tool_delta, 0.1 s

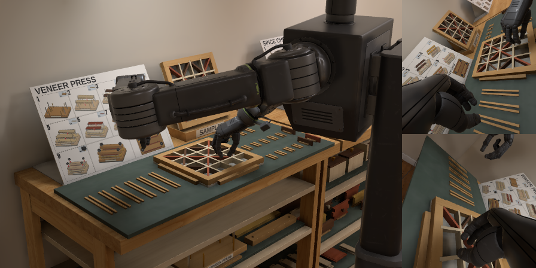R 72 629 1521, -9 98 16, -99 -7 -11, 12, tips 12 27 105, 20 51 105, 5 51 105, -8 33 56, -18 33 51. L -150 541 1381, 0 100 0, -2 0 -100, 13, tips 13 -27 105, 20 -52 106, 5 -52 105, -8 -34 56, -18 -33 50. Base. Camera 705, 0 35 94, 100 0 0

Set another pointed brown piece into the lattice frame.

R464445502497501488501t501500499i500500500m500499500r500500500l500500500 L500500500500500500501t500500500i500500500m500500500r500500500l500500500 B500500500
